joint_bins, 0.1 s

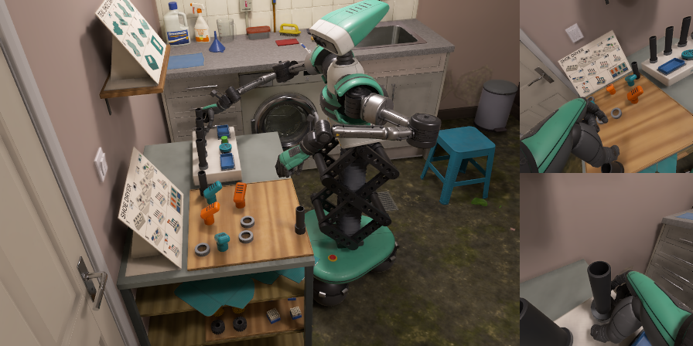R joints 64 45 -66 91 26 -63 115, 666 -205 104, 44 40 -80, 64 -77 -3, 44, tips 15 6 124, 15 86 126, 6 43 72, -10 40 64, -22 40 57. L joints 94 124 -80 130 102 -57 10, 335 421 232, 1 -21 -98, -100 -3 0, 29, tips 15 -16 125, 15 -77 126, 7 -44 74, -10 -41 66, -21 -39 59. Torso joints 258. Base. Camera 503 1637 1118, -4 -81 -58, -99 9 -6

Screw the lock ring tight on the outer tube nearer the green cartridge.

133 132 123 125 144 139 110 115 128 128 128 128 128 128 128 128 128 128 128 129 128 128 129 128 128 128 128 128 128 128 78 128 128 128 128 128 128 128 128 128 128 128 128 128 128 128 128 128 128 128
